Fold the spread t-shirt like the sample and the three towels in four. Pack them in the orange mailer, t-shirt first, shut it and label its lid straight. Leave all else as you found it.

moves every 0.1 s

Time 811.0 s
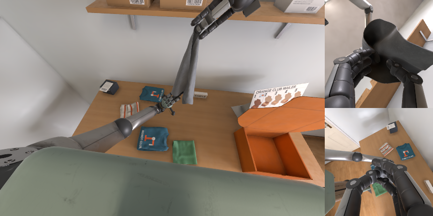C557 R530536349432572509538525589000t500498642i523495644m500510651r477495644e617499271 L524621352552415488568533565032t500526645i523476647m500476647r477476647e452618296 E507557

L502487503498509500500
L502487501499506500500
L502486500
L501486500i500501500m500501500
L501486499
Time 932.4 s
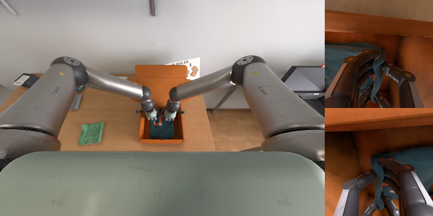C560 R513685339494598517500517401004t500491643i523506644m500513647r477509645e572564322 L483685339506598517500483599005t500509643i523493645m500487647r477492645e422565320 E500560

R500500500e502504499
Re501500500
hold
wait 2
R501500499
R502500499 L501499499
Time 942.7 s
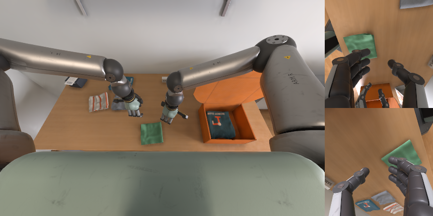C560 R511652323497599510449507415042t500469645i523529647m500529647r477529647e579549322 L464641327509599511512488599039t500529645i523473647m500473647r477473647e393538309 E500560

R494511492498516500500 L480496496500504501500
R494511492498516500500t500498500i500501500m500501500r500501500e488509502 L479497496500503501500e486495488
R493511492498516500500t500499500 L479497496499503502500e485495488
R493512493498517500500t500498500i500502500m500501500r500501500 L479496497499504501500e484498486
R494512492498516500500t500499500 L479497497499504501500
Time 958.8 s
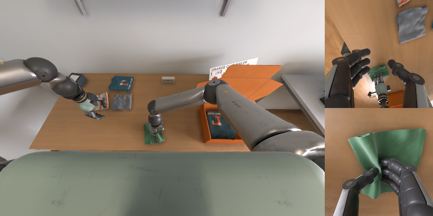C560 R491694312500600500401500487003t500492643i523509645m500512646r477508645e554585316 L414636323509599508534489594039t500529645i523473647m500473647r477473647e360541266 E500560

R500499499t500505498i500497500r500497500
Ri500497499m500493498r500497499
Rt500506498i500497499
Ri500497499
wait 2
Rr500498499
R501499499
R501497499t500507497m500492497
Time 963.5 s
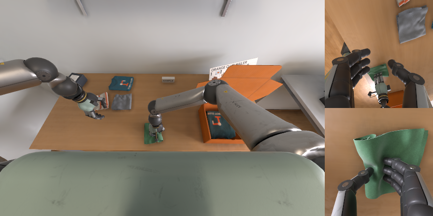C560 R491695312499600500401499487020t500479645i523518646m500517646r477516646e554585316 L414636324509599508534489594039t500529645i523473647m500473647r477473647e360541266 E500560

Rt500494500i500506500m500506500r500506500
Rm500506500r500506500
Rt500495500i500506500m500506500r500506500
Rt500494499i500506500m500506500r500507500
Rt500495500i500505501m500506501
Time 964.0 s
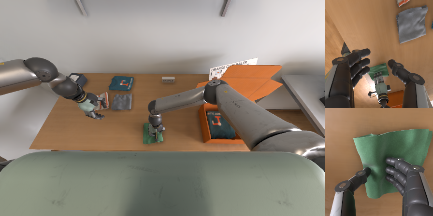C560 R491695312499600500401499487033t500473645i523524646m500524646r477522646e554585316 L414636323509599508534489594039t500529645i523473647m500473647r477473647e360541266 E500560

Rt500495500i500506501m500506501r500507501
Rt500499500i500503501m500504501r500503501
Rt500506499i500499500m500498500r500498500
Rt500511498i500495499m500495499r500494499
Rt500512497i500494499m500494499r500494499
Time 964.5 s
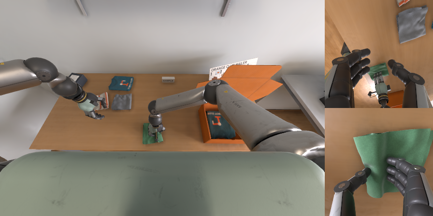C560 R491695312499600500401499487031t500476644i523525646m500524646r477523646e555585316 L414636323509599508534489594039t500529645i523473647m500473647r477473647e360541266 E500560

Rt500506498i500496499m500496499
Rt500502500i500498500m500498500
Rt500498501i500501500m500501500r500501500
Rt500493502i500504501m500504501r500505501
Rt500491502i500506501m500507501r500507501
Rt500492501i500506501r500507501
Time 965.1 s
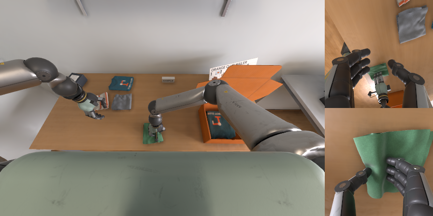C560 R491695312499600500401499487031t500475644i523524646m500524646r477523646e554585316 L414636323509599508534489594039t500529645i523473647m500473647r477473647e360541266 E500560

Ri500506501m500506501r500507501
Rt500497500i500505501m500505501r500506501
Rm500505501r500505501
Rt500498500i500505500m500505500r500505500
Rt500497500i500505500m500505500r500506500
Ri500505500m500505500
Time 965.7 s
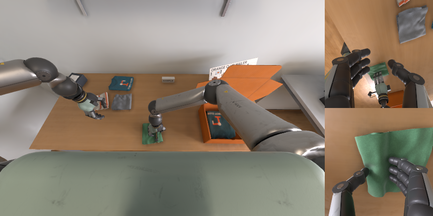C560 R491695312499600500401499487044t500470645i523531646m500531646r477531646e555585316 L414636324509599508534489594039t500529645i523473647m500473647r477473647e360541266 E500560

R500499498
R500498498m500502501
R500495499t500501500m500502500
R500491499t500505499i500497500m500497500r500498500
R501492499t500509498i500495499m500494499r500495499
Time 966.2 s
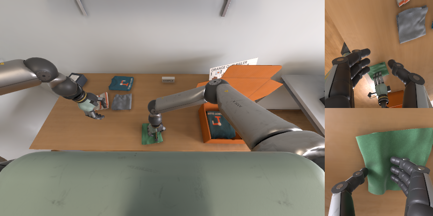C560 R491693312499600500401499487047t500469645i523533647m500534647r477534647e555584317 L414636323509599508534489594039t500529645i523473647m500473647r477473647e360541266 E500560

Rt500511498i500493499m500493499r500493499
Rt500497501i500499500m500499500r500498500
hold
L502499499501501500500i500499500m500499500r500499500
R501497499500500501500 L507502500500503501500
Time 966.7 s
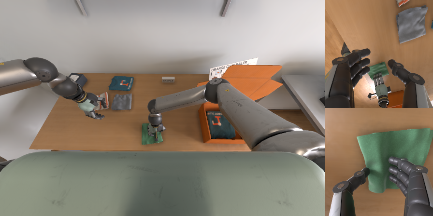C560 R491692312499600500401499487042t500470645i523530646m500530646r477530646e555584317 L414636323509599509534489593039t500529645i523473647m500473647r477473647e360541266 E500560

R501495499501500502500 L512505501500505501500
R502492499502500503500 L518507502500508500500
R503491499502501503500t500498500i500501500r500501500 L523510502499511500500t500501500
R504490498502501503500 L527512503499512501500
R504490498502500504500 L529513504500513501500
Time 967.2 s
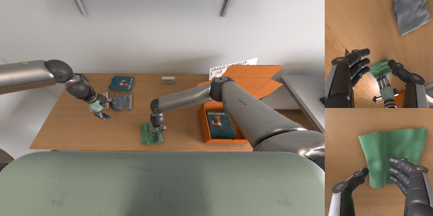C560 R492688312495600503401495487045t500468645i523531646m500530646r477530646e560582318 L424641325509599506549491586040t500530645i523472647m500472647r477472647e365540278 E500560

R505490498502500504500e514493503 L529514504500514500500
R506490498503500504500m500501500r500501500e514493502 L529515503500514500500i500499500m500499500r500499500
R506492498503501504500e515495501 L528515502500514501500
R507493497502501504500 L528515502499514501500
R507494497502500504500 L529515503499514500500
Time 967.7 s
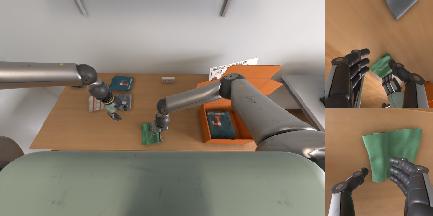C560 R494684311487599507401488488046t500467645i523531646m500531646r477531646e568579318 L439650327509600502571492570041t500530645i523471647m500471647r477471647e376542294 E500560

R507496498502500504500t500499500i500501500m500501500 L528515503500514500500t500501500
R507498497503500506500 L528516503500513500500
R509498496503500507500r500501500 L527517503500512501500
R512499496503500509500 L527517502499512501500
R514500496504499510500 L527517503499511500500
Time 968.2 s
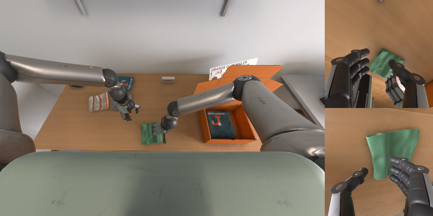C560 R498682310476596512403478487047t500467645i523532646m500532646r477532646e582580316 L454660329508600498586494551042t500531645i523471647m500471647r477471647e390547307 E500560

R516500495504499511500 L528518503499511500500
R517499495504499511500t500499500i500501500m500501500 L527519503499511501500i500499500m500499500r500499500e533510519
R516499496504499511500 L526518502500510501500e532509517
R514500496504499511500 L526518501500510500500
R512500496504499512500 L526519500499511500500
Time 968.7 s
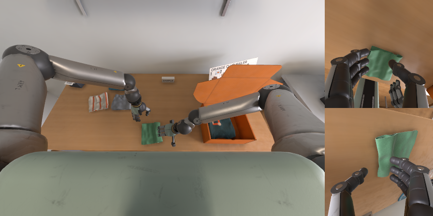C560 R505682308459590518409462483049t500466645i523532646m500532646r477532646e603581305 L466669331507600495594496535043t500531645i523471647m500471647r477471647e406553317 E500560

R508499497504499511500t500499500i500501500r500501500 L526517500499511501500
R505501497504499510500e517502484 L526517497499509502500
R502502498503498508500e511502489 L527516496499507502500t500501500
R500504499503498507500 L527517495499507502500
R499506498502498506500e508511486 L526516494499506503500
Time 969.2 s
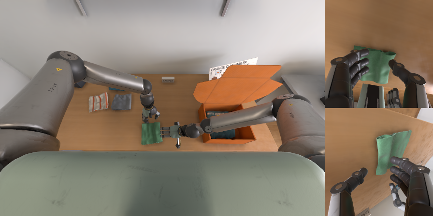C560 R508683307443579522418447477049t500466645i523533646m500533646r477533646e612584296 L482680330502600491599499516043t500531645i523471647m500470647r477470647e425561322 E500560

R500507498502499506500e507512486 L525513494499505503500
R500506498502499505500e505510488 L522511494499504502500
R499505498502499504500 L517509495499504502500
R499503499 L512506496
R499502499501500501500 L505503497500501500500
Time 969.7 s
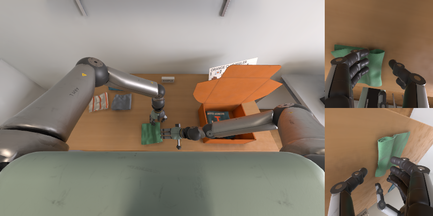C560 R507687307436573523423442474049t500466645i523533646m500533646r477533646e615588291 L493687327497599489600504509043t500531645i523471647m500470647r477470647e440567323 E500560

hold
hold
L499499499
hold
hold
L499500499
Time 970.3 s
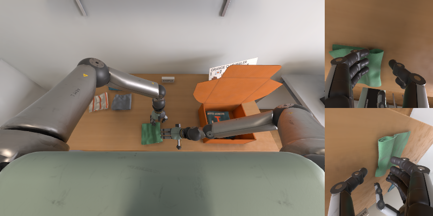C560 R508687307436573524423441474049t500466645i523533646m500533646r477533646e615589290 L494687327497599489600504508043t500531645i523471647m500470647r477470647e440567323 E500560

R498499499 L498500500
hold
hold
hold
L499500497
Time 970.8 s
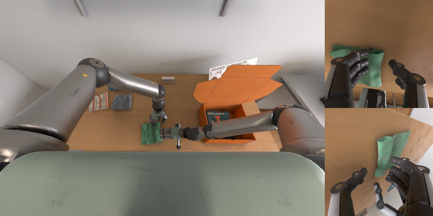C560 R507687307436573524423441474049t500466645i523533646m500533646r477533646e615589290 L493687328497599489600504508043t500531645i523471647m500470647r477470647e440567322 E500560

L499501496
L499503496
L499504495t500499500i500501500m500501500r500501500
L500504494500501500500
L500504494
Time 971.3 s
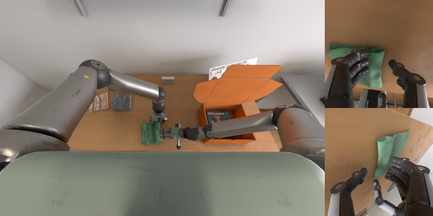C560 R507687307436573524423441474049t500466645i523533646m500533646r477533646e615589290 L494689325497599489600504508042t500531645i523471647m500471647r477471647e440568322 E500560

L499505495t500499500m500501500r500501500
L499506496i500501500
L499505497t500498500m500501500r500501500
L498505497500501500500i500502500m500502500r500502500
L498506497t500496499i500503499
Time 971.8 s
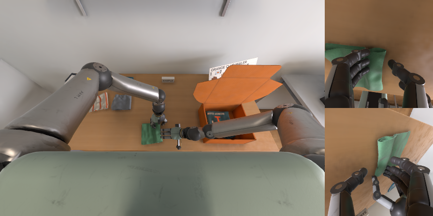C560 R507687307436573524423441474049t500466645i523533646m500533646r477533646e615589291 L493692324497599489600504507039t500529645i523472647m500472647r477472647e441571322 E500560

L499506498t500498500e501509498
L499506499t500497499m500501499r500502499e501508498
L497505499501500501500t500495499i500503500m500503499r500503499e501506498
L497503499t500497500m500503500r500503500
L497501498i500500501m500501500r500501500
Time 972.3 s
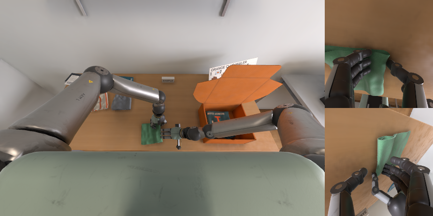C560 R507687307436573524423441474049t500466645i523533646m500533646r477533646e615589291 L493695324496599490600505507032t500525644i523476646m500475646r477476646e441574321 E500560

L497501499t500495499i500501500m500502500r500502500
L496501499499500501500t500491497i500503499m500505499r500505499
L495501499i500504499
L495500498t500493498m500504499r500505499
L495500498i500503501m500503500
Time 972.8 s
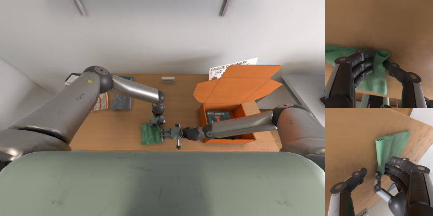C560 R507687307436573524423441474049t500466645i523533646m500533646r477533646e615589291 L491695324494599489600506507020t500517642i523481645m500480645r477480645e440573321 E500560

L495500498500500499500t500496500m500503500r500503500
L496499498i500501501m500503500
L496499499t500497500i500501500m500503500r500503500
Lt500497500i500501500m500503500r500503500
L498499499500500499500t500497500i500502500r500503500
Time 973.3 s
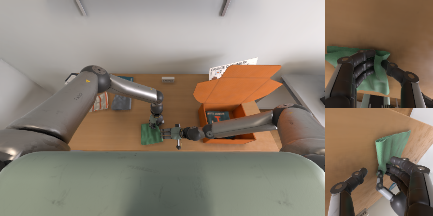C560 R507687307436573524423441474049t500466645i523533646m500533646r477533646e615589291 L489695324495599489600506507012t500514642i523484645m500484645r477484645e439573321 E500560

Lt500497500m500502500
Lt500497500i500502501m500503500r500502500
Lt500497499i500502500r500503500
Lt500497499i500503500m500503500
L499499499t500496499m500503499r500503499
hold
Li500502499m500503499
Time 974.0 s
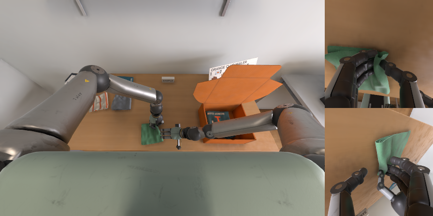C560 R507687307436573524423441474049t500466645i523533646m500533646r477533646e615589291 L489694323496599489600505507006t500510642i523488645m500487645r477488645e438573321 E500560

Lt500497499i500502500r500502500
Lm500503500
L499499499
Lt500497499
Li500501500m500503499r500502500
L500499499
Lt500496499i500502500m500504499
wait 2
Lt500496499r500502500
Lm500505499
Lt500495498i500502499r500502499
Lr500502499
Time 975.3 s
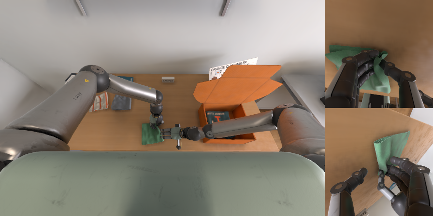C560 R507687307436573524423441474049t500466645i523533646m500533646r477533646e615589291 L489694323496599489600505507004t500509643i523491645m500488646r477491646e438573321 E500560

L499498499500500499500t500495498
L498496499500500497500
L498494500500500495500i500501500
L498492500500500493500
L498490499501500492500
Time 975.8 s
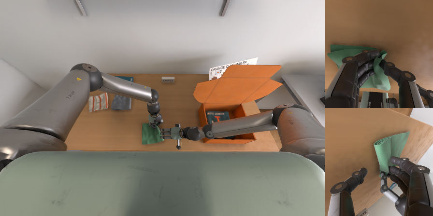C560 R507687307436573524423441474049t500466645i523533646m500533646r477533646e615589290 L489692324503599489600498507004t500509643i523492645m500487646r477491645e432571321 E500560

L498489498500500491500r500502499
L497490499500500490500
L497491499500500491500
L498491499500500492500
L499493499500500494500
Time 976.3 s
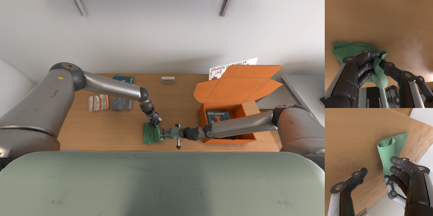C560 R508687307436573524423441474049t500466645i523533646m500533646r477533646e615589291 L489687323520597489598481506004t500509643i523492645m500487646r477492645e418569319 E500560

L499496500500500497500
hold
L500499499
hold
hold
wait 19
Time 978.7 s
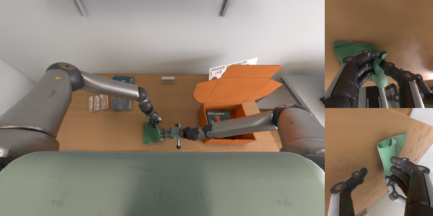C560 R507687307436573524423441474049t500466645i523533646m500533646r477533646e615589291 L489686323521597489598479506004t500509643i523492645m500487646r477492645e416568318 E500560

R498500499499500501500
R495501498498501502500t500499500i500501500m500501500r500501500
R493502498497502502500
R491503498497503502500
R490503499496503502500t500499500m500501500
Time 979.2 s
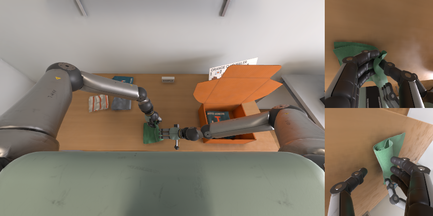C560 R504688306434572523425438479051t500465645i523534646m500533646r477533646e613591291 L489686323521597489598479506004t500509643i523492645m500487646r477492645e416568318 E500560

R489502499496503503500t500499500i500501500m500501500r500501500
R489502499496503503500
R489502498495503503500t500499500m500501500
R489501499496503502500
R488500499498502501500
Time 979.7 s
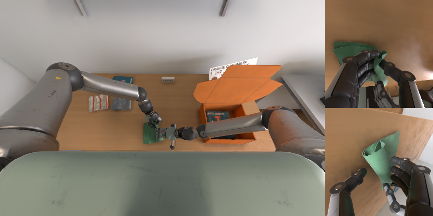C560 R499689306432570521427433488052t500464645i523534646m500534646r477534646e610594291 L489686323521597489598479506004t500508643i523492645m500487646r477492645e416568318 E500560

R487499498
R486499498t500499500m500501500r500501500e488504507
R486500499e487503508
R486500499500500499500
R487500499
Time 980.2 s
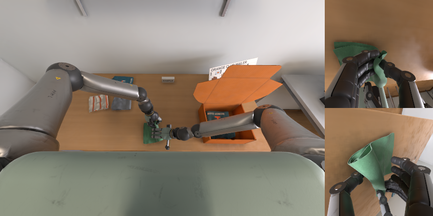C560 R491690306433571521426433489053t500464645i523534646m500535646r477535646e604597294 L489686323521597489598479506004t500509643i523492645m500487646r477492645e416568318 E500560

R488499499501501499500
R491499498
R493499498500500498500t500502500i500499500m500499500r500499500
R495500499501499495500
R497500500502499492500t500506499i500497500m500497500r500497500
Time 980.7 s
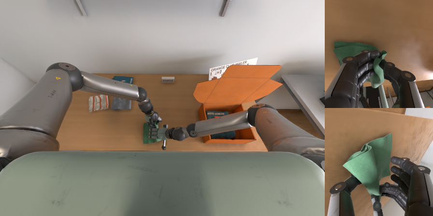C560 R487690306437574522423438488052t500465645i523534646m500534646r477534646e599598296 L489686323521597489598479506004t500509643i523492645m500487646r477492645e416568319 E500560

R498501499501500490500t500503500
R498502499501500490500t500504500i500496500m500495500r500495500
R498503499502499491500t500503500i500496500m500495500
R499503499502500491500t500503500i500499500m500499500r500499500
R499502499501500493500t500501500m500499500r500500501
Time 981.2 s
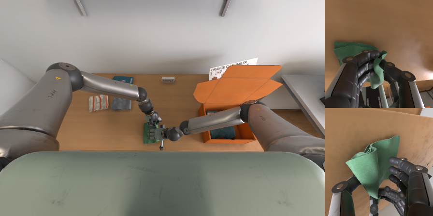C560 R487692306449583523414451486043t500469645i523530646m500529646r477530646e593598300 L489686323521597489598479506004t500509643i523492645m500487646r477492645e417568318 E500560

R499501499501500495500
Rt500503500i500498500m500498500r500498500
R500500499500500499500t500501500i500499500m500499500
hold
Rt500505499i500498500m500497500r500496499 L500499499
Rt500500501i500501500m500501500r500500501
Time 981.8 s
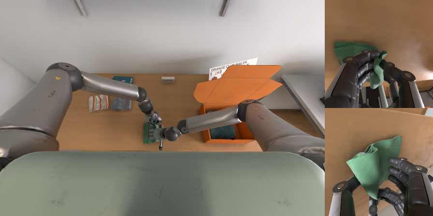C560 R486692306453585524412455486040t500471645i523529646m500528646r477528646e590598301 L489686323521597489598479506004t500509643i523492645m500487646r477492645e417568318 E500560

Rt500504500i500498500m500498500r500498500
R501499499t500501500i500498500m500498500r500498500e499497503
R502500499i500499500m500499500r500499500
R502500499t500505499i500498500m500498500r500497500
R502500500t500503500i500498500m500498500
